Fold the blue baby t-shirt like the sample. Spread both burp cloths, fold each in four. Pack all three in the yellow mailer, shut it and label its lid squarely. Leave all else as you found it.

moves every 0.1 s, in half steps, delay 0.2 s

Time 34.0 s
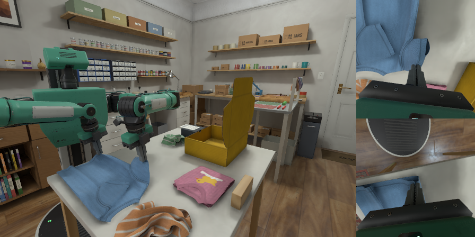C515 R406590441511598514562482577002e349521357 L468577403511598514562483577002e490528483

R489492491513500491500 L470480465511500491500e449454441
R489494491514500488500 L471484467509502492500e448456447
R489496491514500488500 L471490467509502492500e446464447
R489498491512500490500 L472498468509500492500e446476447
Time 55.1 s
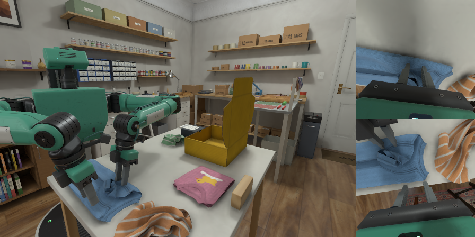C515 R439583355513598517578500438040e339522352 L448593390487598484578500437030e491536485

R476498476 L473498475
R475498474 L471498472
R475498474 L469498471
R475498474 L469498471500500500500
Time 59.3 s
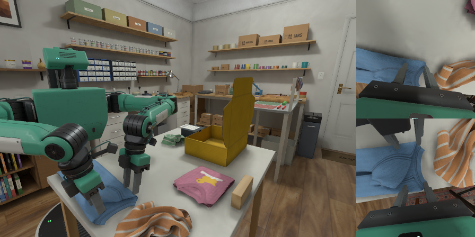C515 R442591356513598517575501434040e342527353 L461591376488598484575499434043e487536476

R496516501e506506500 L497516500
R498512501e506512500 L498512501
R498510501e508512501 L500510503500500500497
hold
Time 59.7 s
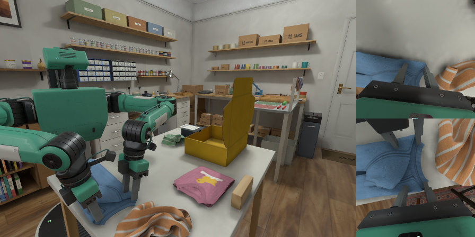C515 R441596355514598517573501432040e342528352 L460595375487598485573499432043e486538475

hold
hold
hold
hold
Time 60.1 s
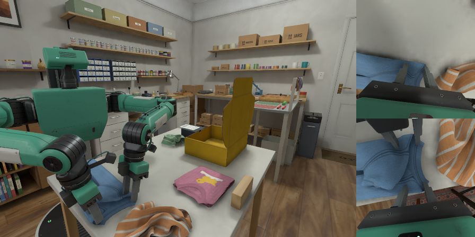C515 R441597355514598517574501432040e342529352 L460596375487598485573499432040e486538475

R498500501 L498502501
R498502501 L498502501499500498503
R498504501 L500504500
L500504503500500500497
L500504503
R500500500
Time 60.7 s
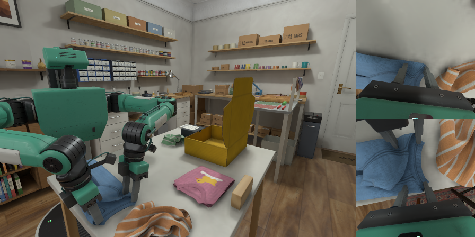C515 R441598355514598517574501432040e342529352 L460596375487598484573499432043e486538475

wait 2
R500500503
hold
L500504500499500498503
hold
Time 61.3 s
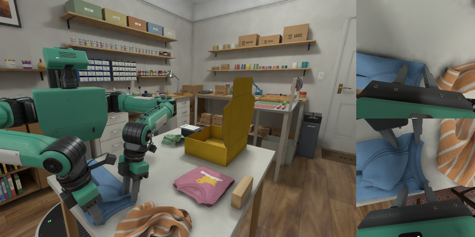C515 R441598355514598517573501432040e342529352 L460596375487598485573499432040e486539475

hold
R498500501 L500504503499500498497
R498502501
hold
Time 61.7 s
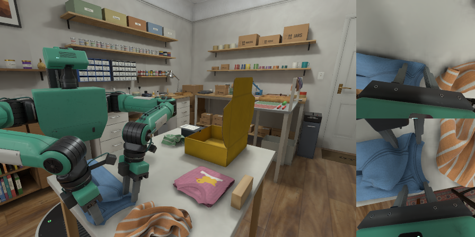C515 R441598355514598517574501432040e342529352 L460596375487598485573499432042e486539475

R500502500
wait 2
L500504500500500500503
hold
L500504503
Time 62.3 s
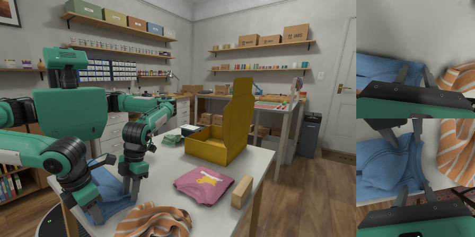C515 R441598355514598517574502432040e342529352 L460596375487598484573499432040e486539475

L500504503499500498497
hold
hold
hold
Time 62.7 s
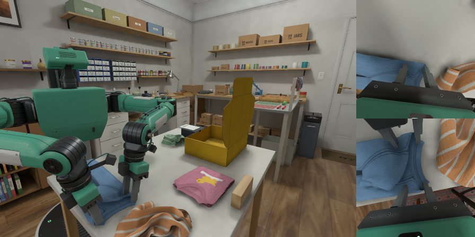C515 R441598355514598517574502432040e342529352 L460596375487598484573499432040e486539475

R498504501
R498506501
L498504501500500500503
hold
L498504501502500499497
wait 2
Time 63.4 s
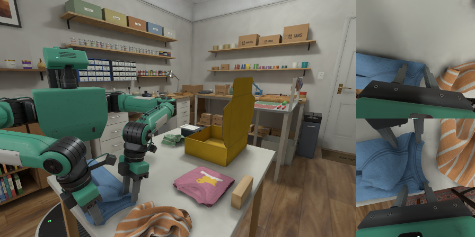C515 R441598355514598517574502432040e342530352 L460596375487598484573499432043e486539475

R498504504500500500495 L500504503499498498495
R495504504500500500490 L497504505499498498490
R494504505500500500490 L495504507499500498492
R494506505499500498490 L494504505500500500490
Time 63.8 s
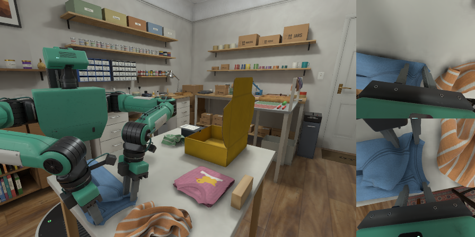C515 R441598355513598517574502432030e342530352 L460596375487598485573499432030e486539475

R494504505 L494504505
R494504505500500500492 L494504505500500500493
R492506507 L492504507
R492506507500500500496 L494504508500500500495
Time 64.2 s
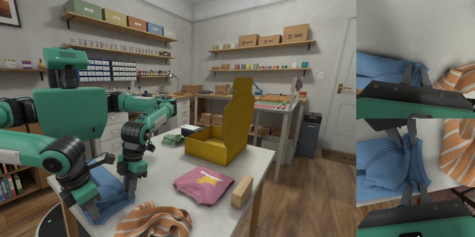C515 R440598356514598517574501432013e341529352 L459596376487598485573499432014e486539475

R492504507 L494504508
R492504507500500500495 L492504507
R492506507 L492504507
R492506507 L492504507
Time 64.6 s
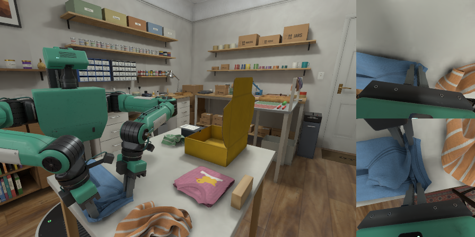C515 R439598357514598517574502432002e340529352 L458596377487598484573499432009e487539476

hold
L498504504500500500500
hold
hold
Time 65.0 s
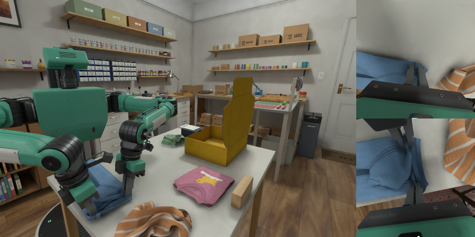C515 R438598358514598517574501432002e338529351 L457596378487598484573499432009e487539477

R497502503 L498502504
R494492505 L495492507
R491480508 L492482509499500498500
R491466511499500498500 L489468509e500480500
R489456512 L488458510
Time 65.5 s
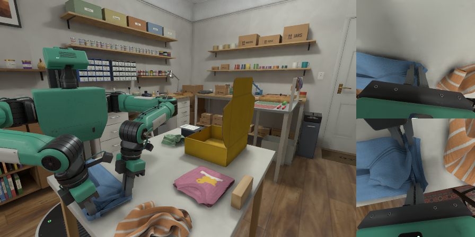C515 R438598358514598517574502432002e338529351 L457596378487598484573499432009e487538477

R488452513499500498500 L488454513499500498495
R486450512 L488454513
R486452515499500498500 L486456512
R483454514e489472502 L486456515
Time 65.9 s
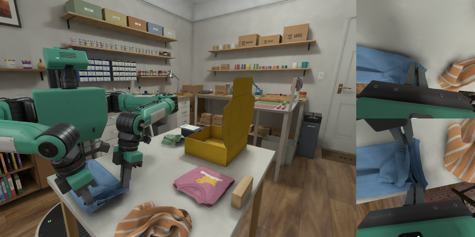C515 R435590360515598516574500432002e335525351 L455588380488598483573497432005e488534479

R483456517 L485460516499500498500
R482460519499500498500 L483462517
R480468520 L480466520499500496500
R476470521497500497500 L476470524499500496500e501480507
